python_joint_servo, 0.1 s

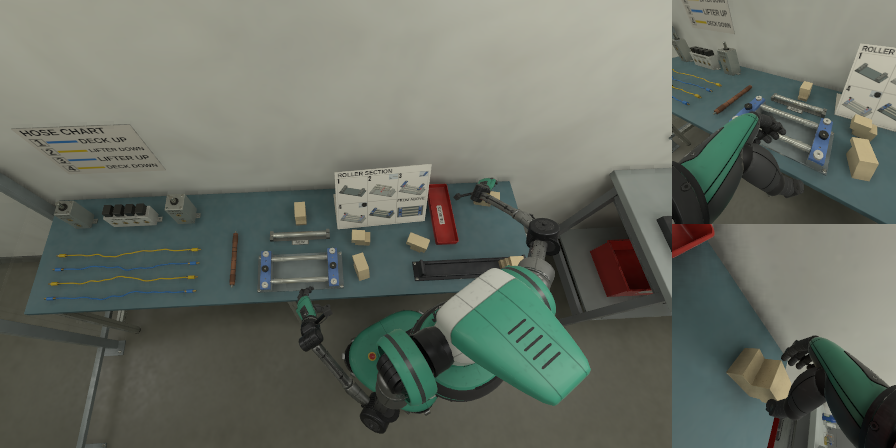R joints 56 64 -85 65 28 -62 55, 447 -639 68, -36 -50 -79, 81 -59 0, 65, tips 15 8 124, 21 88 126, 4 88 125, -12 88 121, -28 90 109. L joints -24 14 34 133 56 -74 19, 352 307 191, 18 -58 -79, -95 -31 1, 76, tips 15 -1 125, 21 -92 126, 4 -93 125, -12 -93 122, -28 -94 107. Torso joints 408. Base. Camera 75 391 1511, 36 -20 -91, -47 -88 1
right.servo_j([0.979, 1.112, -1.488, 1.143, 0.492, -1.089, 0.965])
right.gripper.move(0.065)
right.move_thumb(0.015, 0.008, 0.124)
right.move_index(0.021, 0.088, 0.126)
right.move_middle(0.004, 0.088, 0.125)
right.move_ring(-0.012, 0.088, 0.121)
right.move_little(-0.028, 0.090, 0.109)
left.servo_j([-0.414, 0.241, 0.587, 2.313, 0.970, -1.284, 0.324])
left.gripper.move(0.076)
left.move_thumb(0.015, -0.001, 0.125)
left.move_index(0.021, -0.092, 0.126)
left.move_middle(0.004, -0.093, 0.125)
left.move_ring(-0.012, -0.093, 0.122)
left.move_little(-0.028, -0.094, 0.107)
torso.move(0.408)
base.move(0.000, 0.000, 0.000)

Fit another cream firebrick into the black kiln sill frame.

right.servo_j([0.942, 1.066, -1.493, 1.073, 0.470, -1.045, 0.999])
right.move_thumb(0.015, 0.006, 0.124)
right.move_index(0.021, 0.087, 0.126)
right.move_middle(0.004, 0.086, 0.125)
right.move_ring(-0.012, 0.089, 0.121)
left.servo_j([-0.414, 0.240, 0.587, 2.314, 0.969, -1.284, 0.324])
left.move_thumb(0.015, -0.002, 0.125)
left.move_index(0.021, -0.093, 0.126)
left.move_little(-0.028, -0.094, 0.108)
